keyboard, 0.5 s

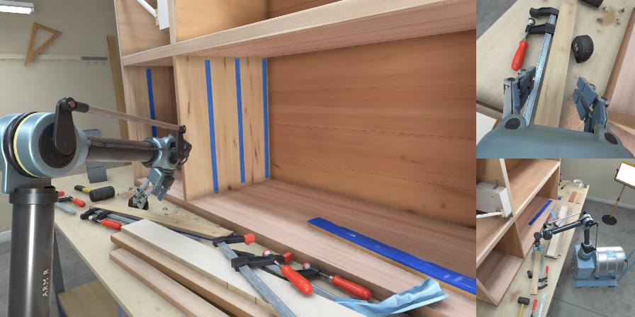R -343 382 1206, -52 78 34, 55 0 84, 84. Camera 436, -1 20 98, 100 4 0

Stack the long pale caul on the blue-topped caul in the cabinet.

> a1 f16 w3 x3
